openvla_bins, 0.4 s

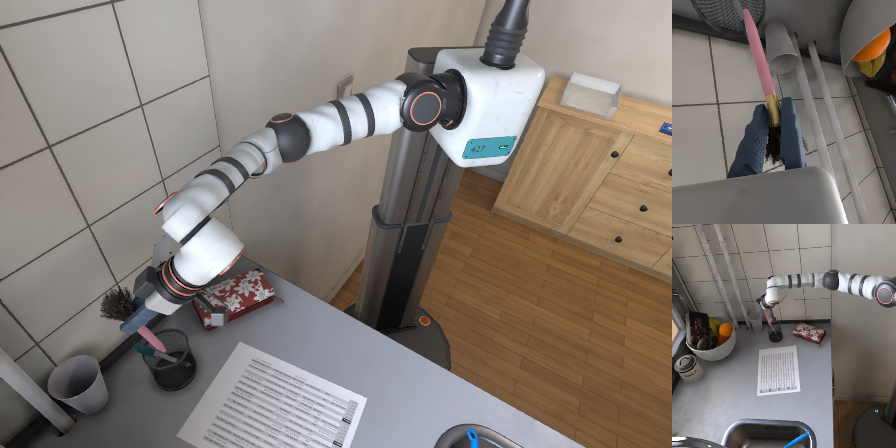R -322 156 627, -73 59 34, 21 67 -71, 21. Camera 1700, 7 -72 -69

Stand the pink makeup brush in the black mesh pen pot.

129 146 146 128 128 128 1
